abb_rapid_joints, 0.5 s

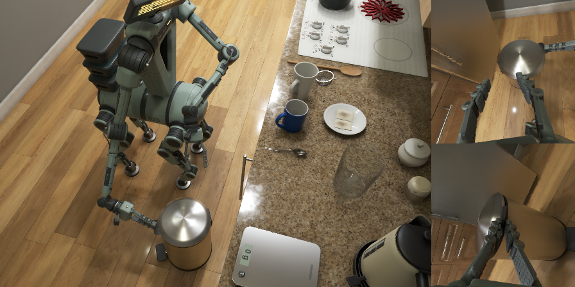R joints -17 17 69 30 -69 76 -56, 201 -577 359, 95 -8 -30, -31 -17 -93, 9. L joints 58 -10 -109 90 -157 53 52, 350 -330 565, 29 -59 -75, -93 -35 -9, 60. Torso joints 250. Camera 680 -1147 1881, -17 58 -80, 96 28 0
T_ROB_R: MoveAbsJ [-16.8,16.7,68.9,29.7,-68.6,75.6,-56.0], vmax, fine, tool0;
T_ROB_R: g_MoveTo 9.3;
T_ROB_L: MoveAbsJ [58.1,-9.9,-108.6,89.8,-157.3,52.7,51.6], vmax, fine, tool0;
T_ROB_L: g_MoveTo 60.1;
Set_torso [250.3];

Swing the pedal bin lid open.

T_ROB_R: MoveAbsJ [-21.0,8.1,69.7,51.9,-74.0,69.4,-45.0], vmax, fine, tool0;
T_ROB_R: g_MoveTo 0.3;
